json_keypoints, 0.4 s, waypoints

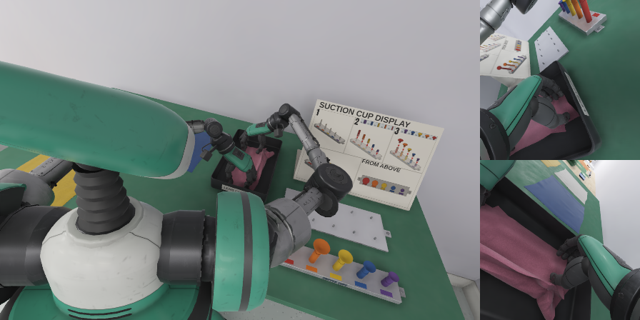R 609 -305 20, 1 2 -100, 32 95 2, 40, tips 15 19 124, 21 75 125, 4 74 125, -13 75 121, -28 77 109. L 421 -244 20, 0 -3 -100, 32 95 -2, 38, tips 15 -20 124, 21 -73 125, 4 -73 125, -13 -75 121, -28 -76 109. Base. Camera -124 -155 619, 74 -11 -67, -4 -99 11
{"right": {"points": [607.4, -306.9, 140.0, 599.6, -333.2, 19.4, 618.7, -276.2, 20.7], "thumb": [15.3, 19.3, 124.3], "index": [21.4, 74.7, 125.0], "middle": [4.1, 74.4, 125.2], "ring": [-12.7, 74.6, 121.4], "little": [-27.8, 76.6, 109.1]}, "left": {"points": [420.8, -240.5, 140.2, 430.0, -216.3, 19.6, 411.6, -271.1, 21.0], "thumb": [15.0, -20.4, 124.5], "index": [21.0, -73.5, 125.4], "middle": [3.9, -73.0, 125.0], "ring": [-12.6, -74.6, 121.3], "little": [-27.6, -75.8, 109.1]}, "base": [0.0, 0.0, 0.000]}

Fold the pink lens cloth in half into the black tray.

{"right": {"points": [607.2, -307.0, 134.4, 599.5, -332.3, 13.8, 617.9, -277.3, 15.0], "thumb": [15.0, 21.6, 124.3], "index": [21.4, 72.7, 125.0], "middle": [4.1, 71.9, 125.2], "ring": [-12.7, 72.2, 121.4], "little": [-27.8, 73.7, 109.0]}, "left": {"points": [421.3, -240.8, 135.5, 430.4, -216.2, 14.9, 411.9, -271.3, 16.2], "thumb": [15.0, -19.9, 124.5], "index": [21.0, -74.0, 125.4], "middle": [3.9, -73.8, 125.1], "ring": [-12.6, -74.2, 121.3], "little": [-27.5, -76.4, 109.1]}}
